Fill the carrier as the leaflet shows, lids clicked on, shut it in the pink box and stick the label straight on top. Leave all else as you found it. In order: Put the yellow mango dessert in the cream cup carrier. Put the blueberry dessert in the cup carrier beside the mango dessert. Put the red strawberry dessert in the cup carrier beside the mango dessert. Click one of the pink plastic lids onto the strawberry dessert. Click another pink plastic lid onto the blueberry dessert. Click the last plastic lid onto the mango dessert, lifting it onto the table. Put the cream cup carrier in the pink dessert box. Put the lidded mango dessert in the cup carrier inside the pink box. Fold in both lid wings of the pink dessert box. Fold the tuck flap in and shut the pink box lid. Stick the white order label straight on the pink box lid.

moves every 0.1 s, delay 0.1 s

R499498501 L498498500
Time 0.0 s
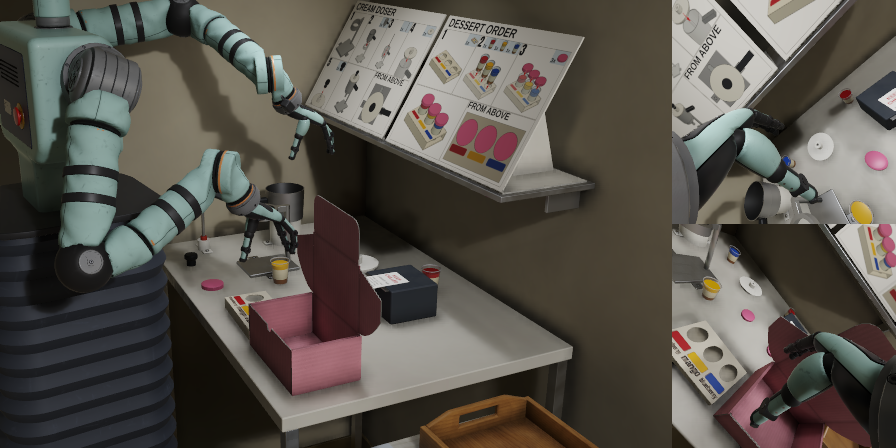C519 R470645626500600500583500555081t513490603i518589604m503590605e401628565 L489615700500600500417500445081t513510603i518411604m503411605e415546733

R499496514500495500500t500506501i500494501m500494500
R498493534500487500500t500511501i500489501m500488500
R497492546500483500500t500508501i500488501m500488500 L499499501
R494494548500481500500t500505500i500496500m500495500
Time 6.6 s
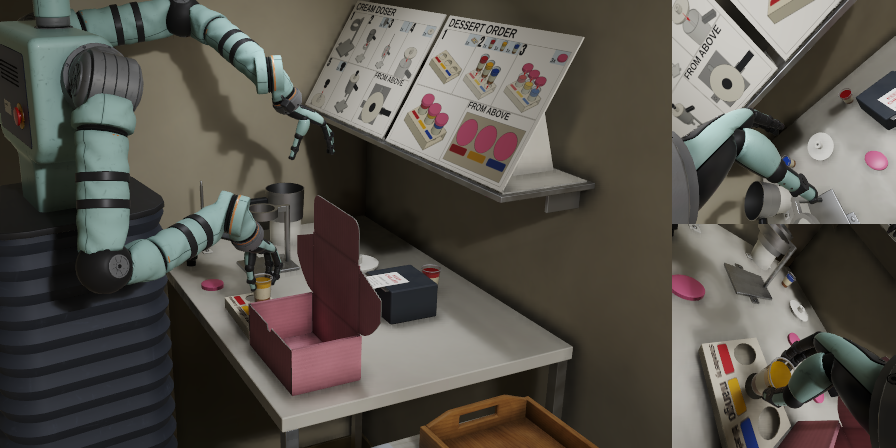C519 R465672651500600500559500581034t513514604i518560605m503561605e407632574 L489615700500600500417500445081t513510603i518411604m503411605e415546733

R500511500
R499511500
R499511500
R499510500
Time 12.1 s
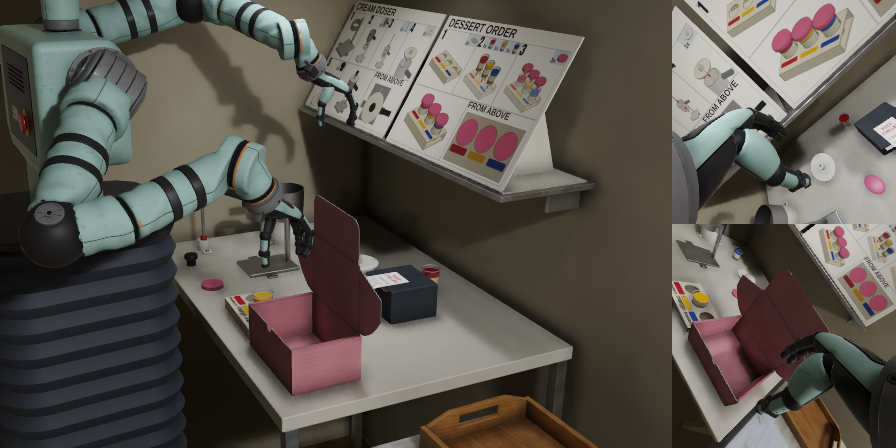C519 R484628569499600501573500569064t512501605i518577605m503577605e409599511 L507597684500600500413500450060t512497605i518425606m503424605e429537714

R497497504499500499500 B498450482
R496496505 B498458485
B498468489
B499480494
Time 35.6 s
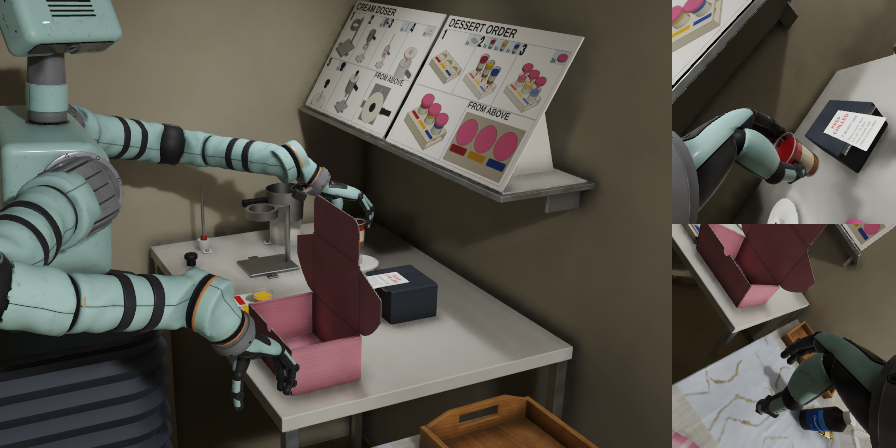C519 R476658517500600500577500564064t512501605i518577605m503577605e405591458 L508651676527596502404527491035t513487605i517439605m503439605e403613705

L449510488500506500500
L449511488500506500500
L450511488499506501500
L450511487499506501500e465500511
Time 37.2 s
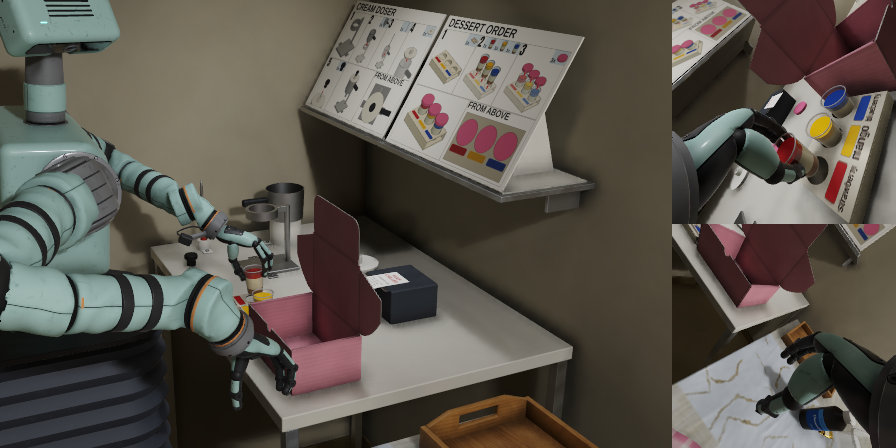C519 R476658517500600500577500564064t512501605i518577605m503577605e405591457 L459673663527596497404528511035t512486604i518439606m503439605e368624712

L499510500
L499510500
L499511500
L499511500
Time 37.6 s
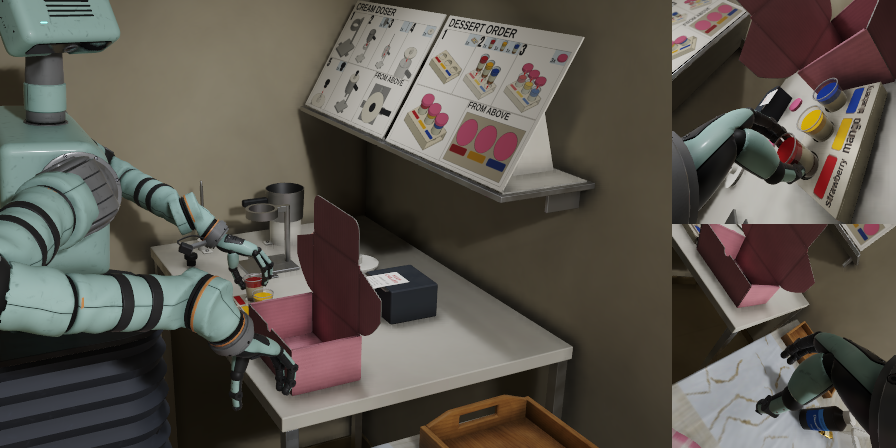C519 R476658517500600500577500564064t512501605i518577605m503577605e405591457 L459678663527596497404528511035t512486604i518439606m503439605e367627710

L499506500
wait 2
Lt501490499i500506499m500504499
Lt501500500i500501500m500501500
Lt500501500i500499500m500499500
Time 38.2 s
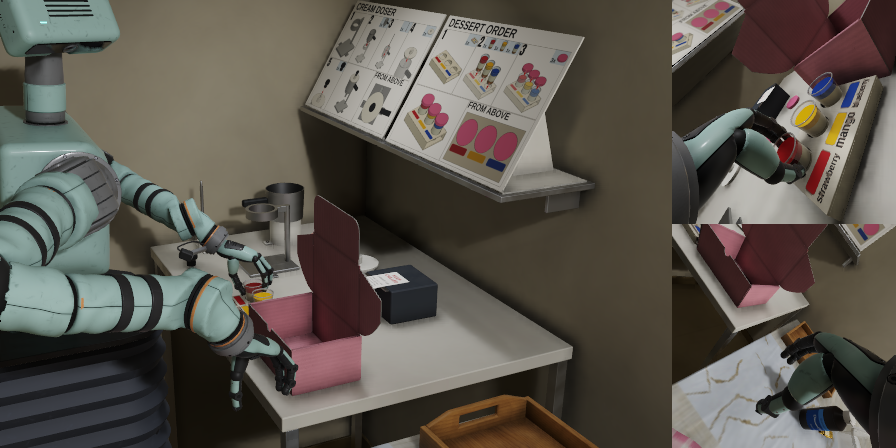C519 R476658517500600500577500564064t512501605i518577605m503577605e405591457 L459680662527596497404528511035t512487605i518439606m503439605e367628710

Lt500501500i500498500m500498500
Lt500502500i500498500m500498500
Lt500503500i500498500m500497500
Lt500508500i500490500m500491500
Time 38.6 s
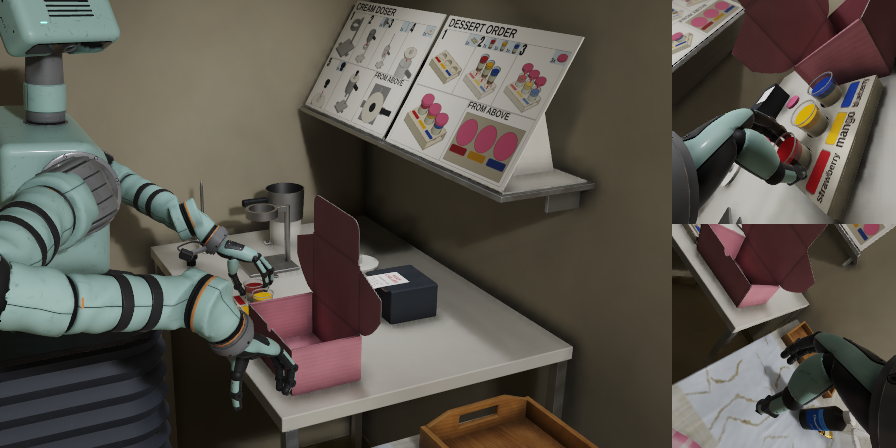C519 R476658517500600500577500564064t512501605i518577605m503577605e405591457 L459680663527596497404528511040t512489605i518436606m503437606e367628709

Lt500508500i499489500m500489500
Lt500505500
hold
hold
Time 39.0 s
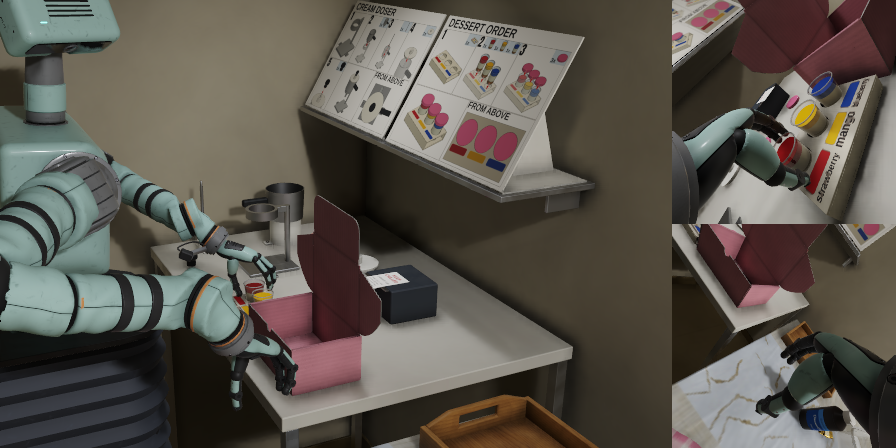C519 R476658517500600500577500564064t512501605i518577605m503577605e405591457 L459680663527596497404528511058t512496605i518426606m503426606e367628709

hold
L500483500t500502500i500498500m501498500e504489506
L499468501e505479510
L497465503500499501500e502476510
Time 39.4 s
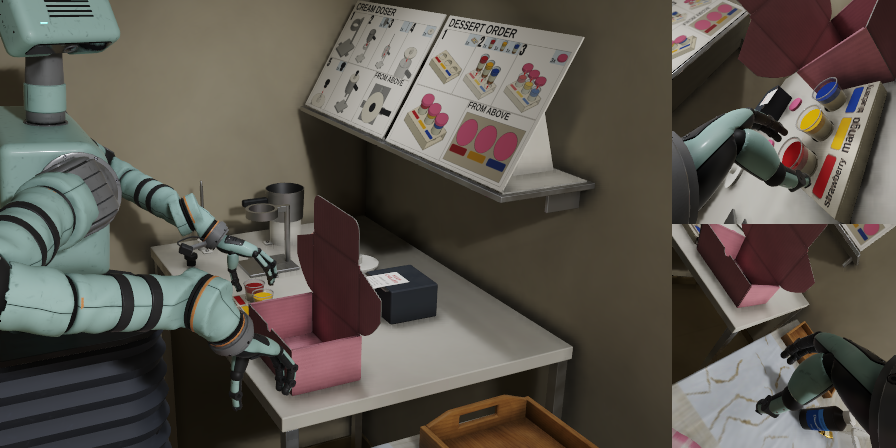C519 R476658517500600500577500564064t512501605i518577605m503577605e405591458 L459673663527596497404528511061t512498605i518424606m504424606e368624712

L494468507500498502500e499475510
L483483519500494505500
L471500531500490509500
L467507537500489510500
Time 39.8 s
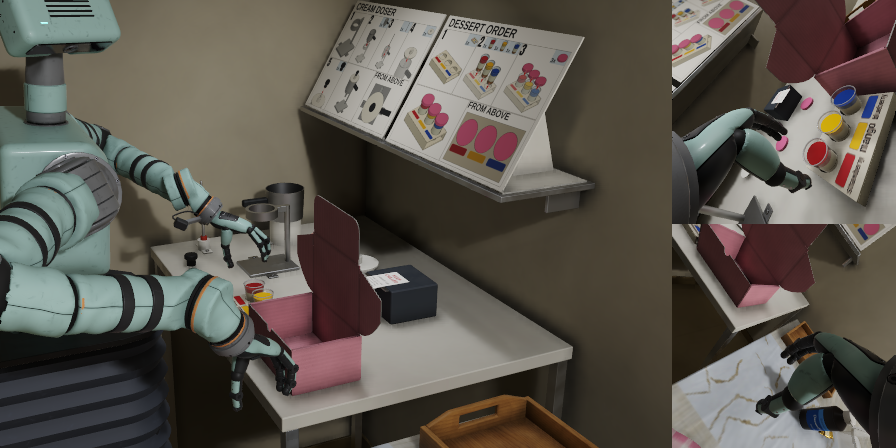C519 R476658517500600500577500564064t512501605i518577605m503577605e405591457 L452666671520598499402520502062t512498605i518424606m504424606e362613716

L467509537500489510500
L466511537499489511500
L468513535499489511500
L477519526500491508500
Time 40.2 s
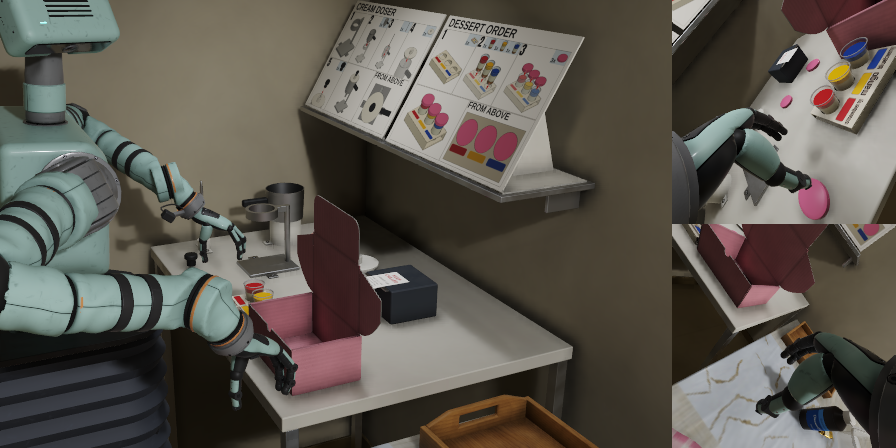C519 R476658517500600500577500564064t512501605i518577605m503577605e405591457 L436672687504600499401504485062t512498605i518424606m504424606e351602717

L486524516501495505500
L493517508
hold
hold
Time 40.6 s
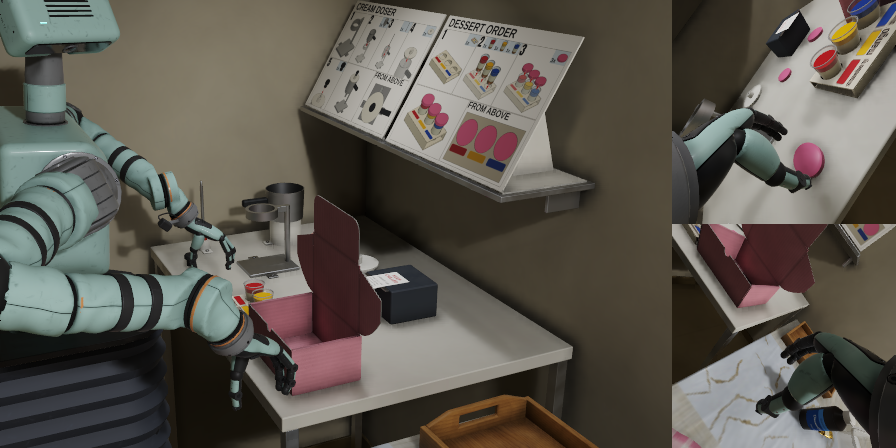C519 R476658517500600500577500564064t512501605i518577605m503577605e405591457 L432679691500600500402500480062t512498605i518424606m504424606e349604716

hold
hold
L500506500t500498500m500503500
L501514500t500496500i500502500
L501515500
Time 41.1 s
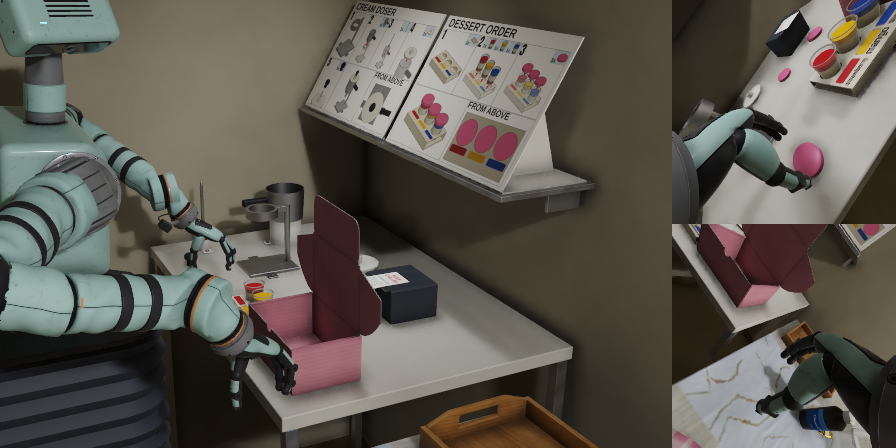C519 R476658517500600500577500564064t512501605i518577605m503577605e405591457 L433681691500600500402500480061t512498605i518424606m504425606e349606716

L500513499i500502500e503508499
L499513500i500499500
L499511500t501493500i500503500m500503499
L499506500t500501500i500498500m499500500
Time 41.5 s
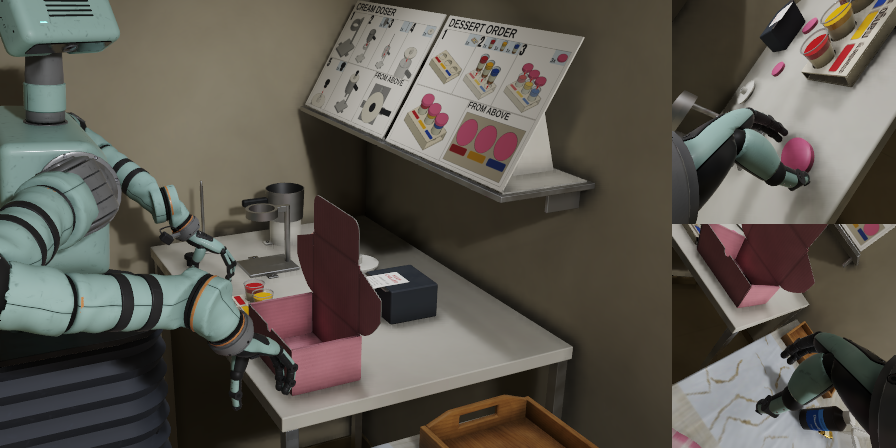C519 R476658517500600500577500564064t512501605i518577605m503577605e405591457 L433688691500600500402500480056t512494605i518425606m504427606e350610715

Lt500494500i500503500m500502500
Lt500503500i500501499m500499500
hold
hold
Lt500498500i500503500m500503500
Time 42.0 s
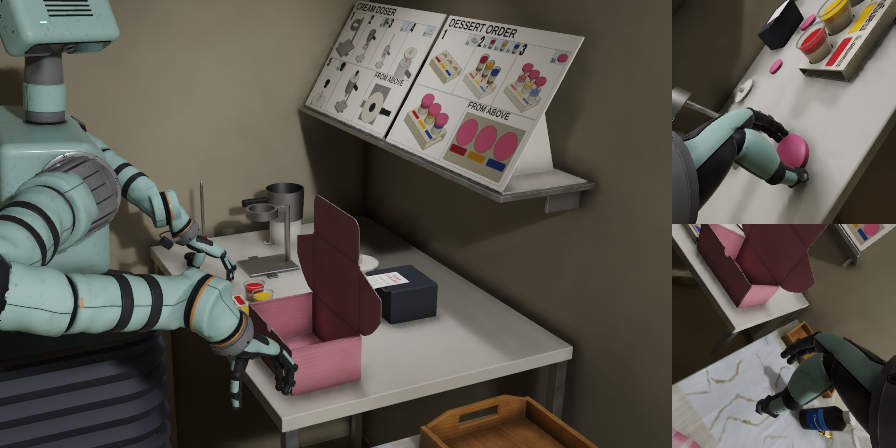C519 R476658517500600500577500564064t512501605i518577605m503577605e405591457 L433689691500600500402500480054t513494605i517428605m504427605e350611715

Lt500496500i500506500m500505500
hold
Lt500496500i500505500m500505500
Lt500501500i500500501m500505500
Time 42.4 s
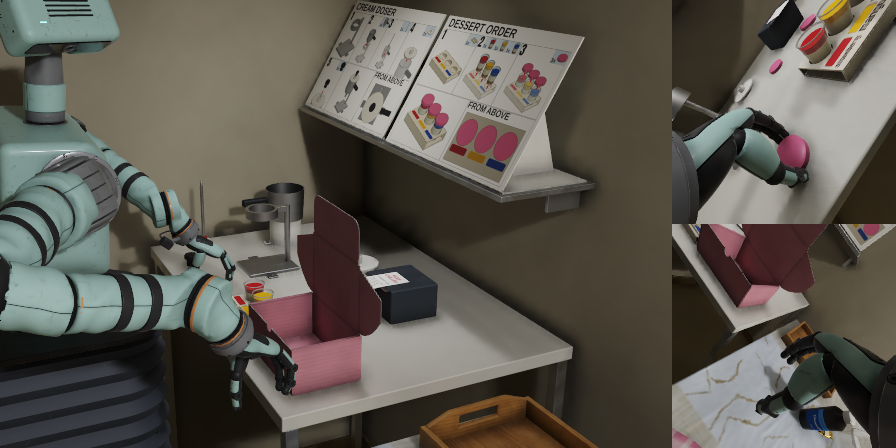C519 R476658517500600500577500564064t512501605i518577605m503577605e405591457 L433689691500600500402500480047t513492605i517432605m504432605e350611715

Lm499500500
Lt500491499i500506499m500502499
Lt501481497i500511498m500504499
Lt502475496i500515497m500507499
Lm500507499
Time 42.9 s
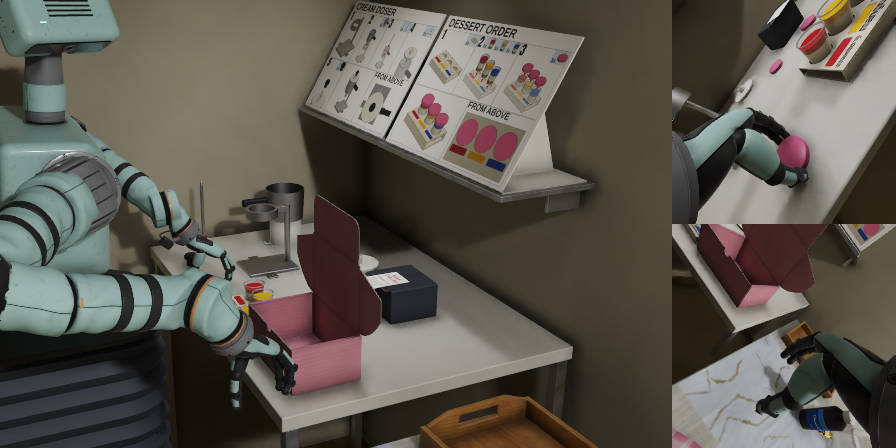C519 R476658517500600500577500564064t512501605i518577605m503577605e405591457 L433689691500600500402500480044t513490604i518434605m503433605e350611715

Lt502476495i499517497m500510498
L500497500m501510498
L500493500
L501483498
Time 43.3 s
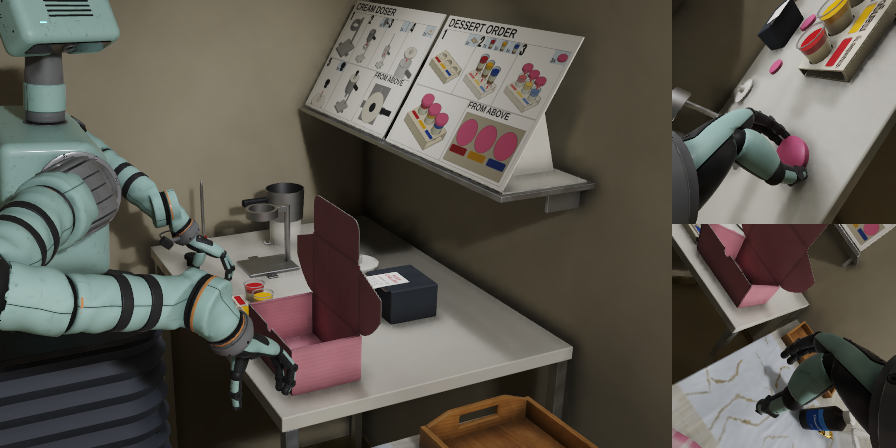C519 R476658517500600500577500564064t512501605i518577605m503577605e405591457 L433688691500600500402500480043t513489604i518434605m503434605e350610715

L505476494500501499500
L515476483500505497500
L524479473500509496500
L528481468500510496500
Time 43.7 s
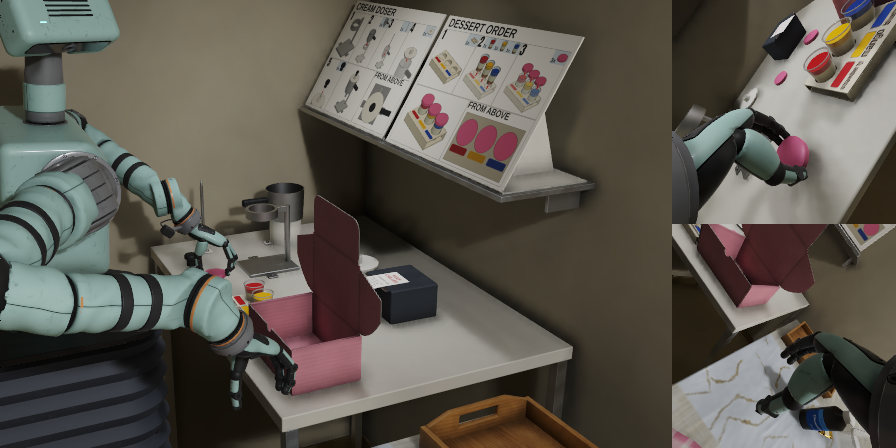C519 R476658517500600500577500564064t512501605i518577605m503577605e405591457 L438679686503600500401503486043t513489604i518434605m503434605e355609716

L529482466500510495500
L529483466500511495500
L528484468500511495500
L524492472500509496500e527511495
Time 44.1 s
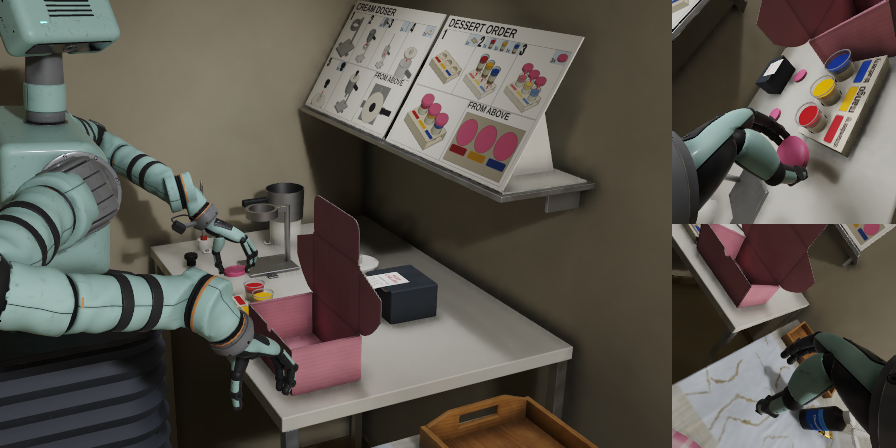C519 R476658517500600500577500564064t512501605i518577605m503577605e405591457 L451672671510600500400510502043t513489604i518434605m503434605e367615715

L519500478499507497500e522511494
L510501488499504497500e511508496
L502500496
hold
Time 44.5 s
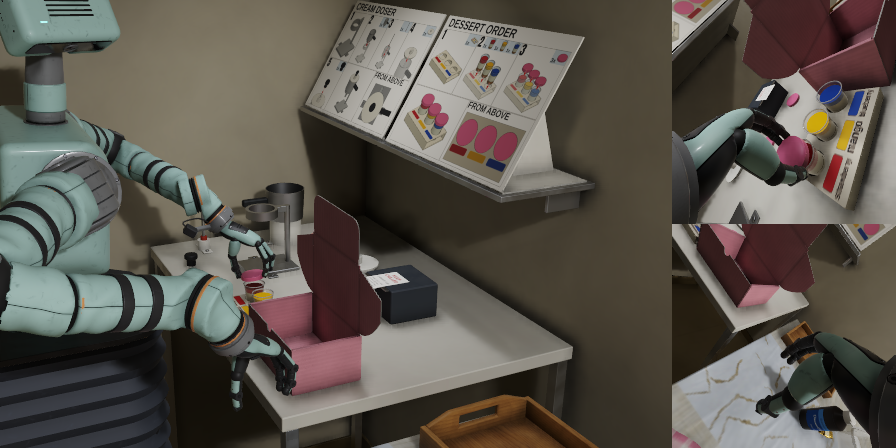C519 R476658517500600500577500564064t512501605i518577605m503577605e405591457 L459672663514599499402514511043t513489604i518434605m503434605e373619713

hold
hold
hold
L498501499
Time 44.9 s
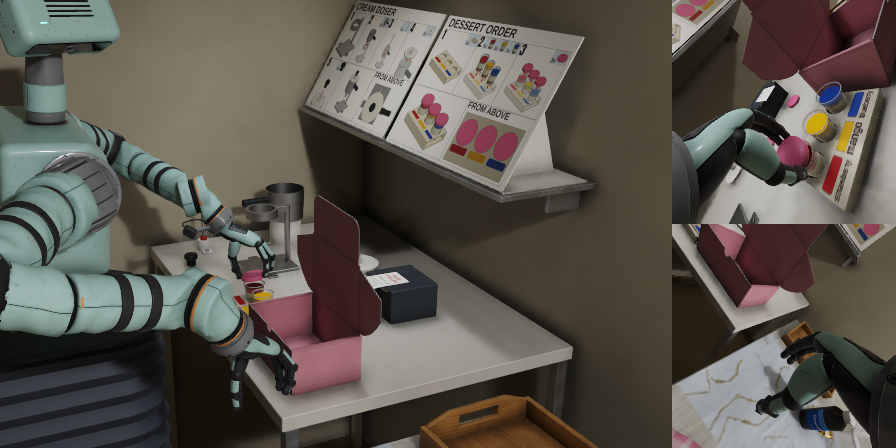C519 R476658517500600500577500564064t512501605i518577605m503577605e405591457 L459672663514599498402514510043t513489604i518434605m503434605e373619713

L497504498
L498504499
L500503500
L502502500
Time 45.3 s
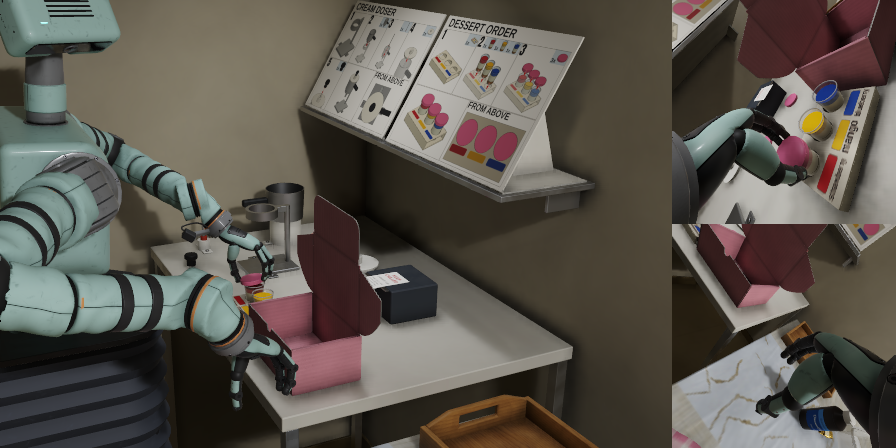C519 R476658517500600500577500564064t512501605i518577605m503577605e405591457 L458674662514599498402514510043t513489604i518434605m503434605e373620713

L503500500t500476495
L504499499
L504499499500500501500
L504500500501500508500
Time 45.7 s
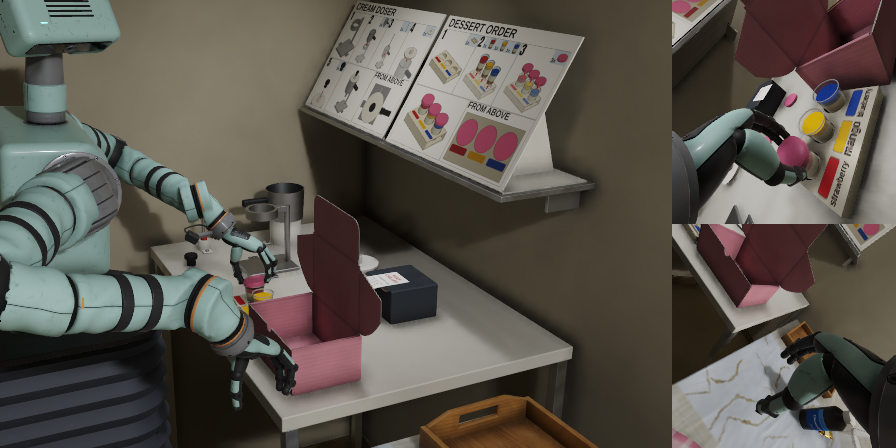C519 R476658517500600500577500564064t512501604i518577605m503577605e405591457 L460674662513599498401514510043t512489604i518435605m503434605e375621712

L502501500502500513500
L500501500501500510500
L498501500
L497502500
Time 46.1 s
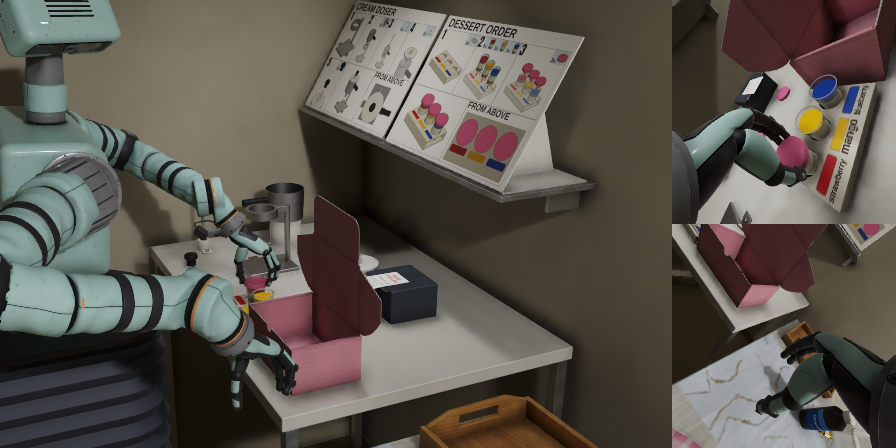C519 R476658517500600500577500564064t512501605i518577605m503577605e405591457 L460675662500600500401500510043t511490604i518435605m503434605e381618712

L497504501t503476495
L498505501
L498506501
hold
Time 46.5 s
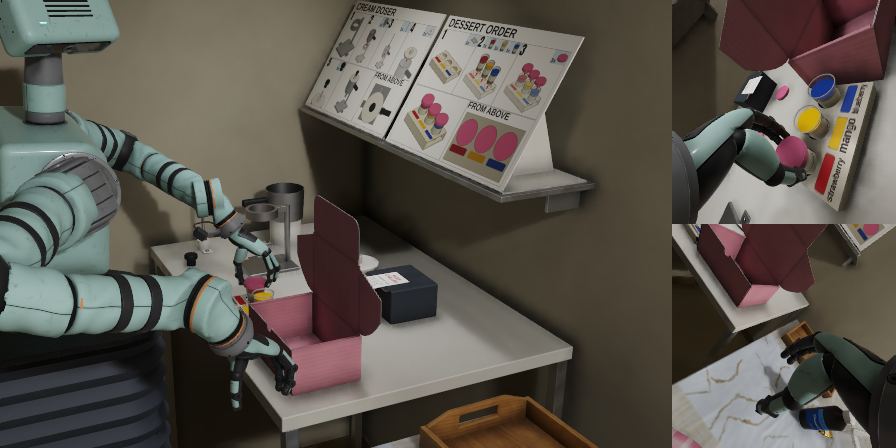C519 R476658517500600500577500564064t512501605i518577605m503577605e405591457 L460676662500600500401500511043t512490604i518435605m503434605e381619712

hold
L499499501
L498494501
L498491501500500500500
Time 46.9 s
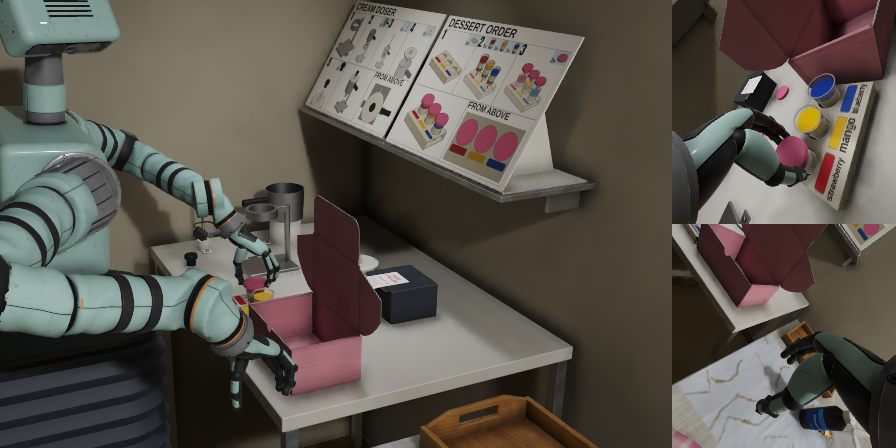C519 R476658517500600500577500564064t512501605i518577605m503577605e405591457 L460675662500600500401500510043t512490604i518435605m503434605e381618712

L499488500
hold
L499496500
hold
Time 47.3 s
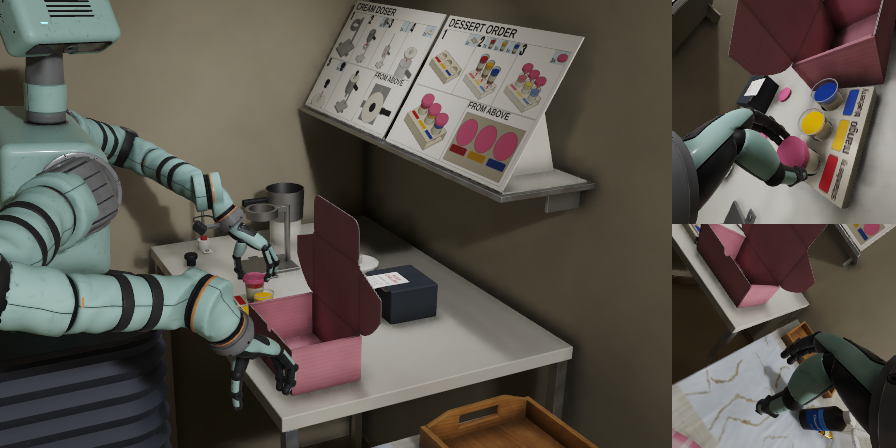C519 R476658517500600500577500564064t512501605i518577605m503577605e405591457 L460672662500600500401500510043t512490604i518435605m503434605e381616713

hold
L499505500t502481497i499512498m501507499
L499510500t501494500i500504500m500502500
L499506500t500501500i500499500m500499500
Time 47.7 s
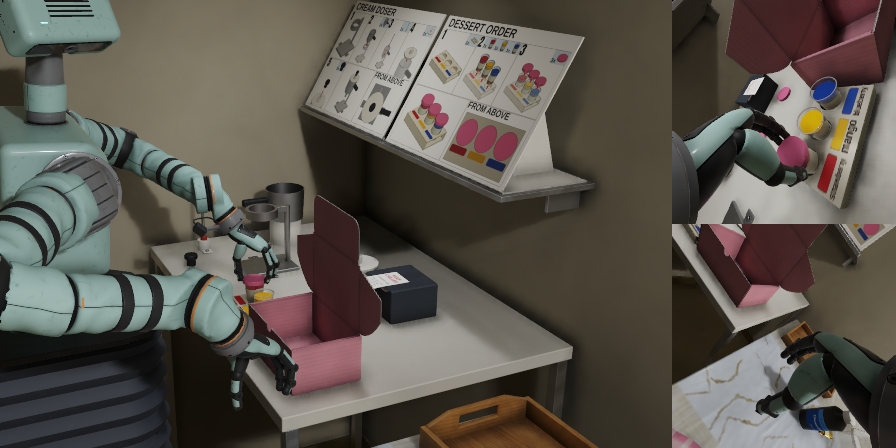C519 R476658517500600500577500564064t512501605i518577605m503577605e405591457 L460675662500600500401500510044t513490604i518434605m504434605e381618712

Li500499500m500499500
Lt500501500i500498500m500498500
Lt500502500i500498500m500497500
Lt500505500i500494500m500494500
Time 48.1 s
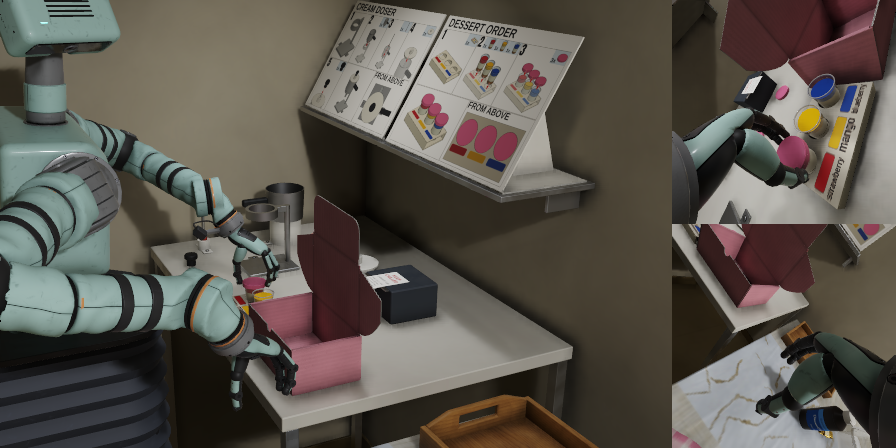C519 R476658517500600500577500564064t512501605i518577605m503577605e405591457 L460675662500600500401500510049t513493604i518432605m503431605e381618712

Li500494500
Lt500503500m500496500
Lt500501500
Lt500499500
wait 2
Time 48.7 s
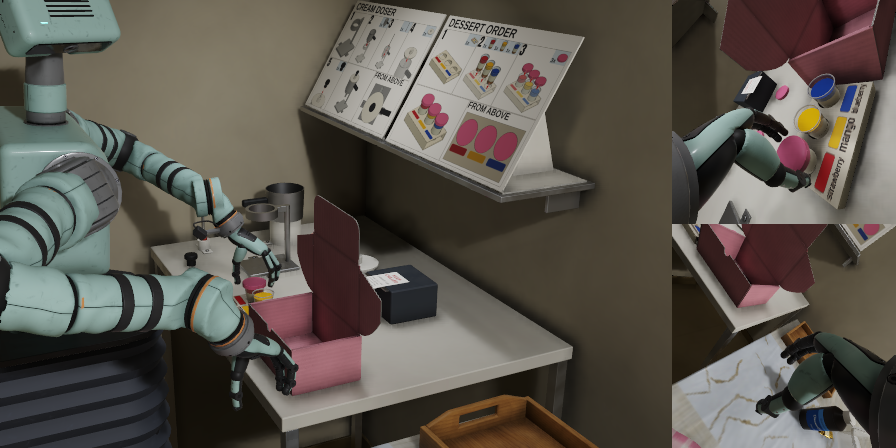C519 R476658517500600500577500564064t512501605i518577605m503577605e405591457 L460675662500600500401500510058t513496604i518426606m503426605e381618712

L500485500t500502500i500497500m500497500
L504473499500502500500
L517481497501508499500m500498500
L530496495502515499500
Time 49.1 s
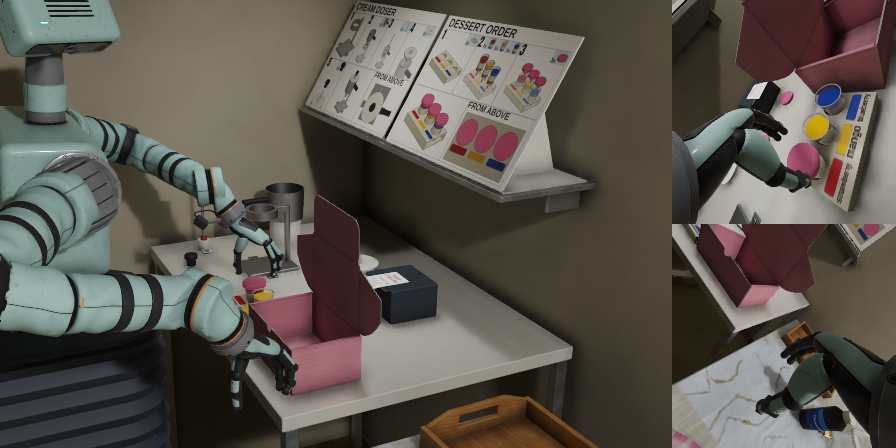C519 R476658517500600500577500564064t512501605i518577605m503577605e405591457 L463669661501600501401501516062t513498604i518424606m503423605e384614713

L531502497502518499500
L526503501502518498500
L520503504502518498500
L516502505501518498500
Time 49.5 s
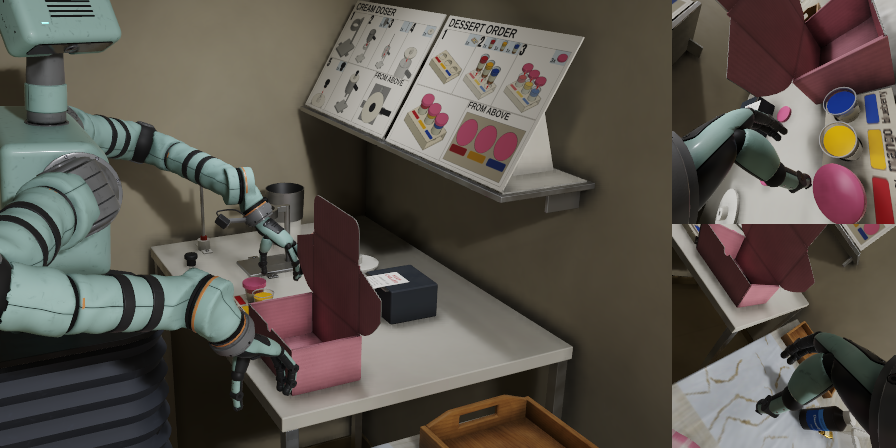C519 R476658517500600500577500564064t512501605i518577605m503577605e405591457 L476671661502600504410501543062t513498604i518423606m503423605e394612710

L515502504501518498500
L516502502502518498500
L520504499502518498500
L525505494502519498500
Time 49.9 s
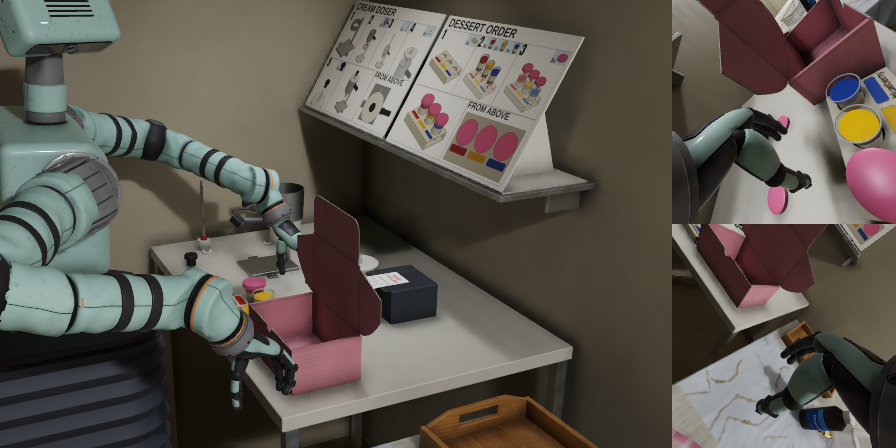C519 R476658517500600500577500564064t512501605i518577605m503577605e405591457 L484673662506600504425502566062t513498604i518423606m503423605e401612707

L530506489502518498500
L534506484502516498500
L536506480502514498500
L536507479502512499500
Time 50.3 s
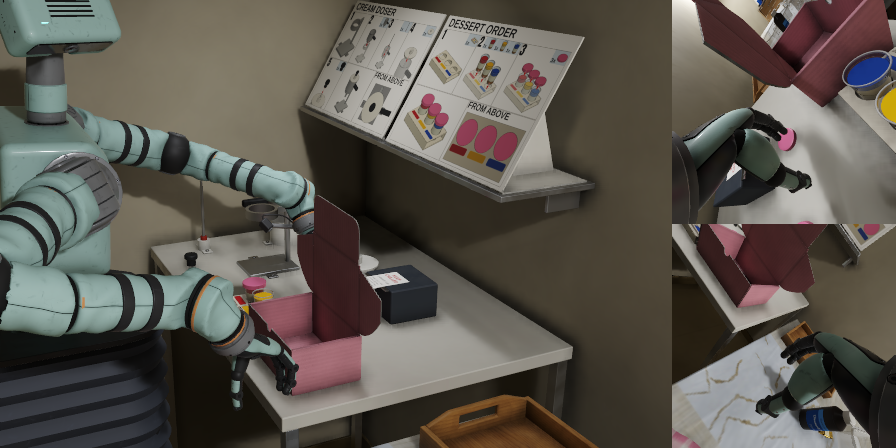C519 R476658517500600500577500564064t512501605i518577605m503577605e405591458 L500676656509600504444501583062t513498604i518423606m503423605e416617693

L536506478502510498500
L532505478502508498500
L518503486502505499500
L505500496
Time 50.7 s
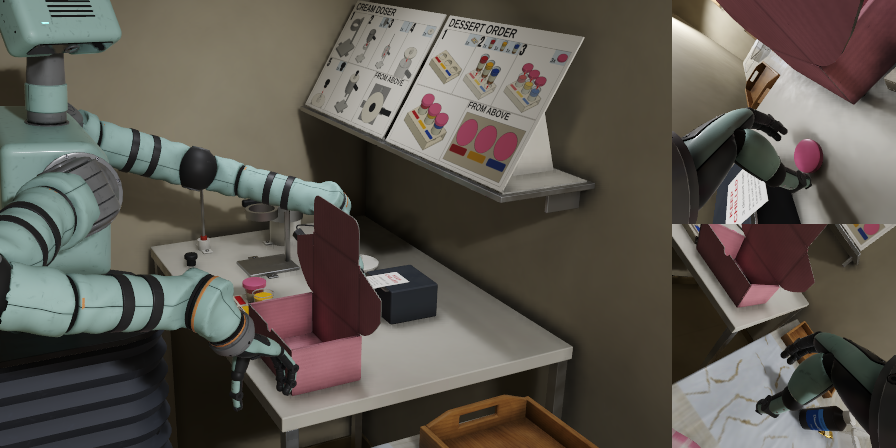C519 R476658517500600500577500564064t512501605i518577605m503577605e405591458 L513679647510599505455500589062t513498604i518423606m503423605e430618673

hold
hold
hold
hold
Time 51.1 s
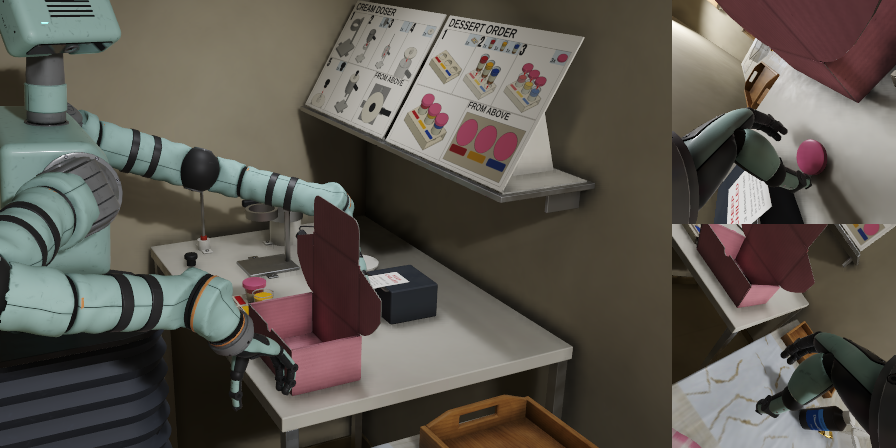C519 R476658517500600500577500564064t512501605i518577605m503577605e405591457 L513679647511599505455500589062t513498604i518423606m503423605e430618673

L498506499t500499500
L498514499t500493500i500503500m500502500
L498515500t500497500i500501500
L498513500t500495500i500502500
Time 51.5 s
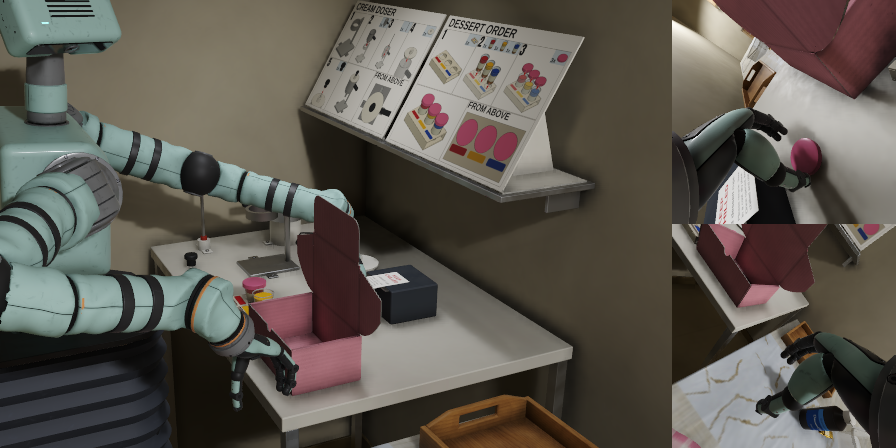C519 R476658517500600500577500564064t512501605i518577605m503577605e405591457 L513684647511599505455500589057t513494604i518425606m503425605e431620670

L499511501t500487500i500508500m500505500
L499510500t500498500i500501500m500501500
L498505500t500504500i500500499m500501500
L498501500i500498500
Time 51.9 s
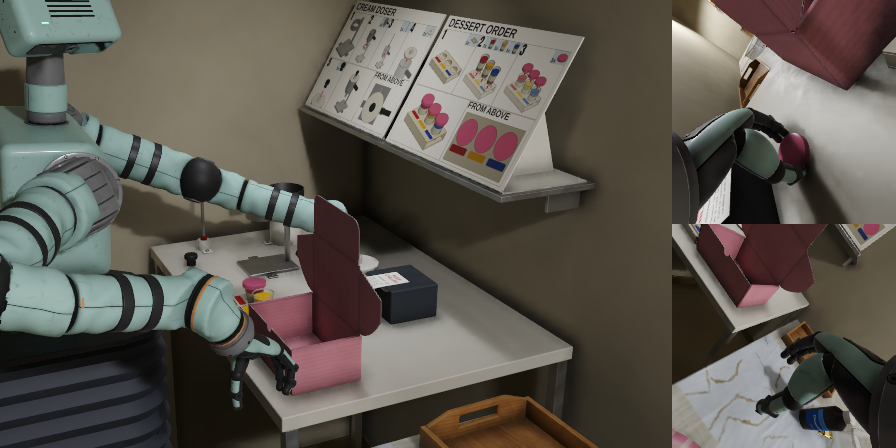C519 R476658517500600500577500564064t512501605i518577605m503577605e405591458 L513689647511599505455500589050t513490605i518428605m503427605e432621665

hold
Li500498500
Lt500497500i500503500m500503500
Lt500495500i500505500m500505500
Lm500505500
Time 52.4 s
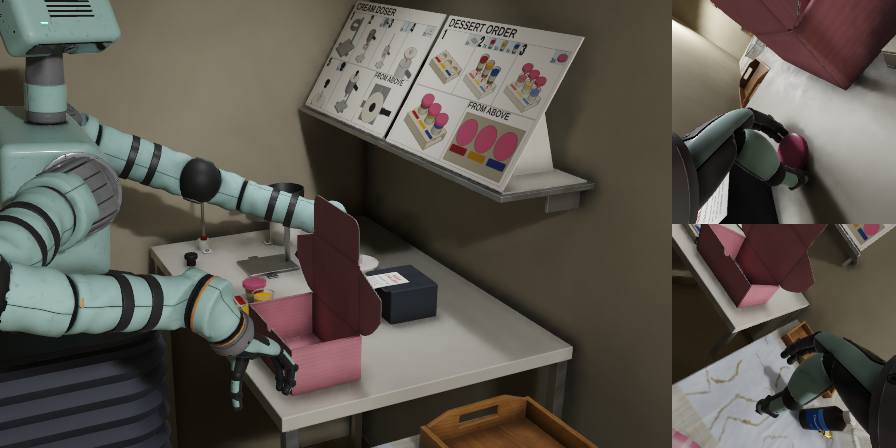C519 R476658517500600500577500564064t512501605i518577605m503577605e405591458 L513689647511599505455500589051t513492605i518429605m503429605e432621665

Lt500495500i500505500m500505500
Lt500496500i500505500m500505500
Lt500501500i500505500m500500499
Li500505500m500499500
hold
Li500505500
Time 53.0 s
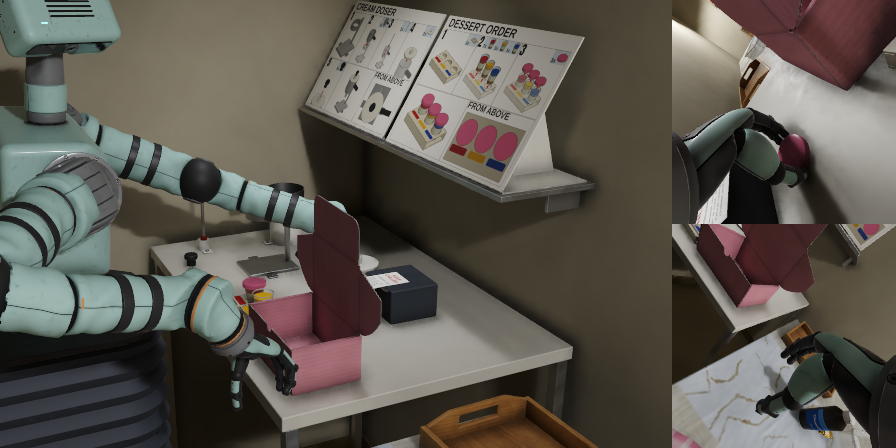C519 R476658517500600500577500564064t512501605i518577605m503577605e405591458 L513689647511599505455500589048t513492605i517432605m503431606e432621665

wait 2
Lt500494500i500503500m500502500
Lt501485498i500509499m500505499
Lt501477496i500515498m500508498
Lt501478496i500516497m500508498
Lt501477496i500518497m501510498
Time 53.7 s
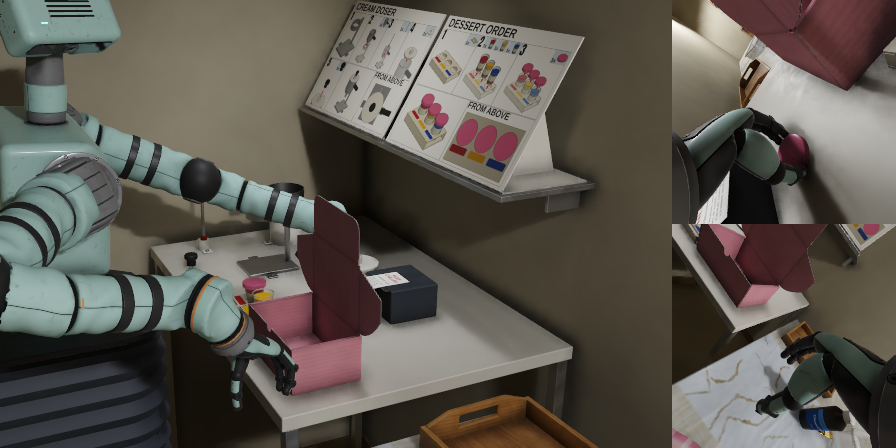C519 R476658517500600500577500564064t512501605i518577605m503577605e405591458 L513689647511599505455500589043t513488604i518432605m503432605e432621665

hold
L498497501t502477495
L498493502
L498484502
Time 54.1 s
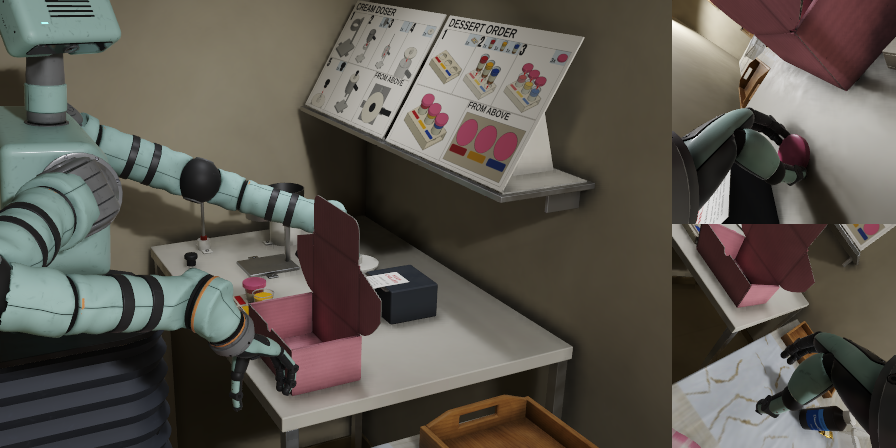C519 R476658517500600500577500564064t512501605i518577605m503577605e405591458 L513688647511599506455500589043t513489605i519433605m504433605e431621667

L496476503500499500500
L486476513500494499500e484492543
L475480523499490499500e472491554
L468484526498488499500e467491552
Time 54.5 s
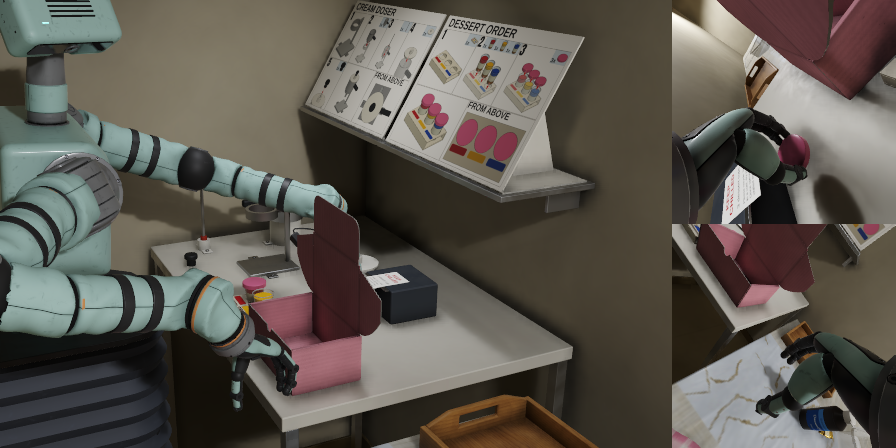C519 R476658517500600500577500564064t512501605i518577605m503577605e405591457 L508678652511599507448500585043t513489605i519433605m504433605e423618685

L467485525499487499500
L466485523499485499500
L465486520498484499500
L465488514498484499500
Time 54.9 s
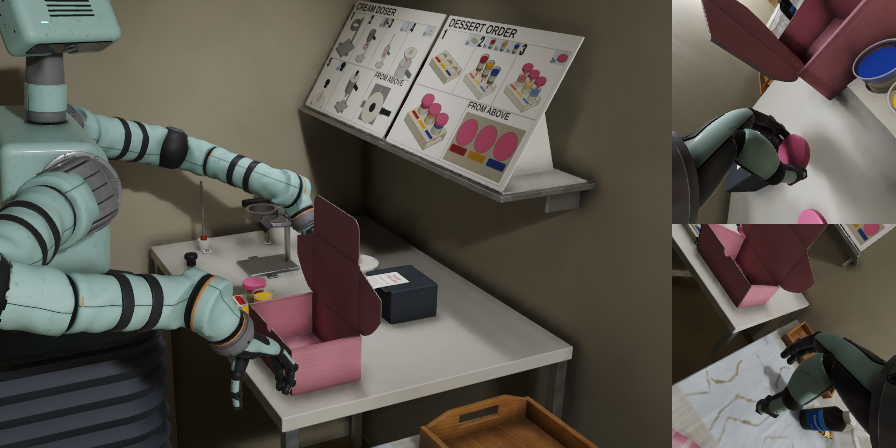C519 R476658517500600500577500564064t512501604i518577605m503577605e405591457 L493672662512599508430503571043t513489605i519433605m504433605e407611703

L467489510499483499500
L469491505499482499500
L471494500499483499500
L475495495499483499500
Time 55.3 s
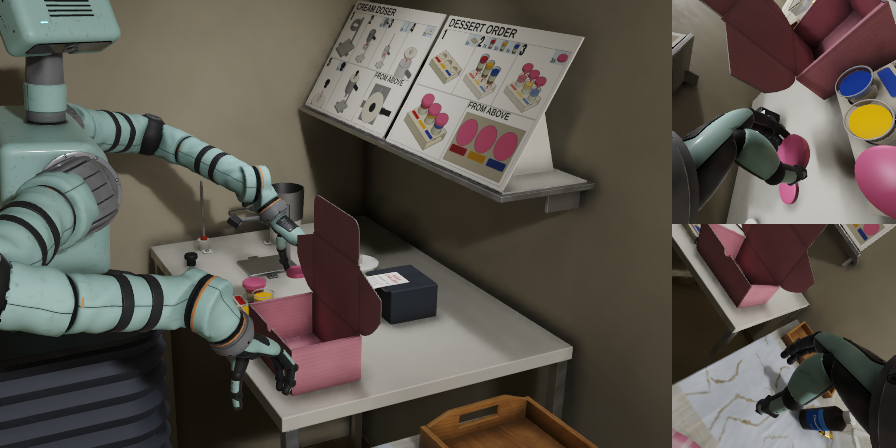C519 R476658517500600500577500564064t512501605i518577605m503577605e405591457 L479669664512599511414505550043t513489605i519433605m504433605e394609711

L478496492499482499500
L480496489499482498500
L482497485499482498500
L485499482499482499500
